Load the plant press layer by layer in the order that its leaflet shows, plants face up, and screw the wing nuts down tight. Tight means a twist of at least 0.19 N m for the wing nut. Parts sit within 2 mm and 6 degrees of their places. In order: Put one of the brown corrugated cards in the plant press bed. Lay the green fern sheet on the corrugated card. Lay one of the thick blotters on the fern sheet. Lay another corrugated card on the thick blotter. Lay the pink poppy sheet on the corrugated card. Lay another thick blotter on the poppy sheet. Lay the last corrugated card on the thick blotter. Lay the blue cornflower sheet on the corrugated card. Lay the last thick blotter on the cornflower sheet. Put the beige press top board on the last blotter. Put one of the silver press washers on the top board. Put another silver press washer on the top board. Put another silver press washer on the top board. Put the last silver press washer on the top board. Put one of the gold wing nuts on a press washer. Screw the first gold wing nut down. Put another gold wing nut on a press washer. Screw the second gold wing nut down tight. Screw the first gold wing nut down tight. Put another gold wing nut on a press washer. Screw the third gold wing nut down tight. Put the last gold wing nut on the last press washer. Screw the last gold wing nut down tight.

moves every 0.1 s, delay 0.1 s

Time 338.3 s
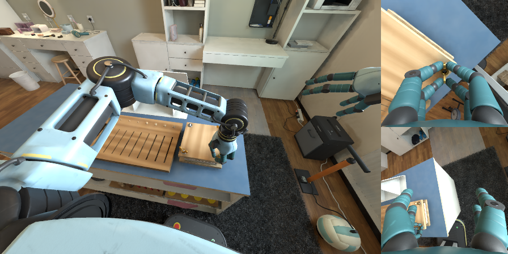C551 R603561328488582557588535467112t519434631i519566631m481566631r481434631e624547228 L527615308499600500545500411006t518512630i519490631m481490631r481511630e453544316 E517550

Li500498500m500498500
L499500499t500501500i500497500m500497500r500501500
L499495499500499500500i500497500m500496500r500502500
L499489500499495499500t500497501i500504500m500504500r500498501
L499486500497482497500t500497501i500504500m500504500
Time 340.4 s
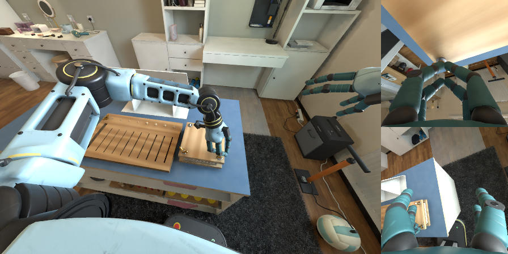C551 R603561328488582557588535467112t519434631i519566631m481566631r481434631e624547228 L530611311532592476559500580000t518506631i519493631m481493630r481506630e437546317 E517550

L521503500
L519501489
L512500480e513492499
L500500472
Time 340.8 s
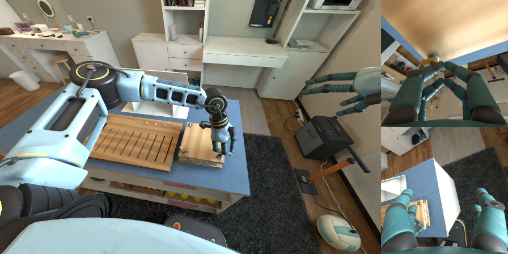C551 R603561328488582557588535467112t519434631i519566631m481566631r481434631e624547228 L535612310532592476560500580000t518506631i519494631m481493630r481507630e443546317 E517550

L490501470t500498499m500503499
L480501474i500502499
L476502483r500497499
L480501491t500498499
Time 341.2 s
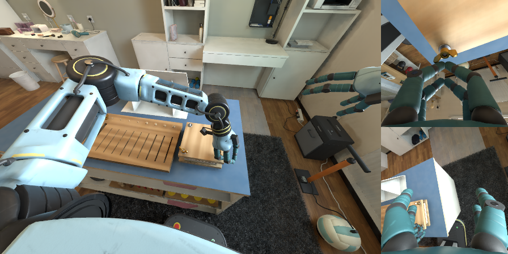C551 R603561328488582557588535467112t519434631i519566631m481566631r481434631e624547228 L532612301532592476560500580000t518507631i519494630m481493630r481507630e439543317 E517550

hold
Lt500493497i500509496m500510496r500491496
Lt500482490i500524484m500525485r500475485
Lt500478486i500530478m500531478r500470478
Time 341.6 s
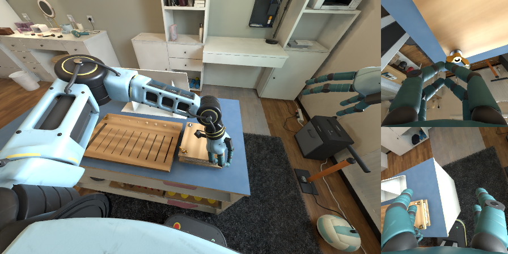C551 R603561328488582557588535467112t519434631i519566631m481566631r481434631e624547228 L529612300533591476560500580000t518506630i519495630m481494630r481506630e437543317 E517550

Lt500478487i500530478r500469478
L494501501t500478487i500531477m500531477r500469477
L487501504t501477486i500532476m500532476r500468476
L484501510t501478485i500532475m500532475r500468475
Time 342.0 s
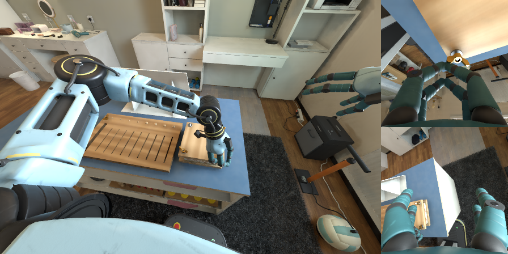C551 R603561328488582557588535467112t519434631i519566631m481566631r481434631e624547228 L528612300532592476560500580000t518505629i519496629m481495630r481505629e436543316 E517550

L488501519t500483490i500525482m500525482r500475482
L498501526t500489494i500517489m500517489r500484489
L510502529t500496497i500508495m500507495r500493495
L519502525t500502501i500499500m500498500r500502500
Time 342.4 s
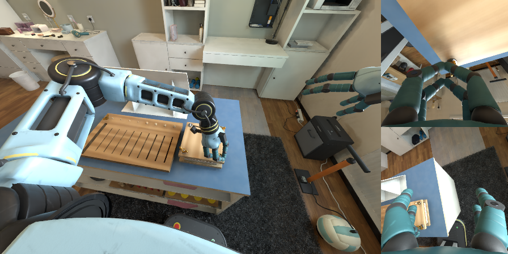C551 R603561328488582557588535467112t519434631i519566631m481566631r481434631e624547228 L526612307532591476560500580000t518505629i519494629m481494629r481506629e434545317 E517550

L526501517t500502501i500499500m500498500
L526500505r500501500
L522501492t500502501i500497502m500498502r500503502
L514501481t500506501
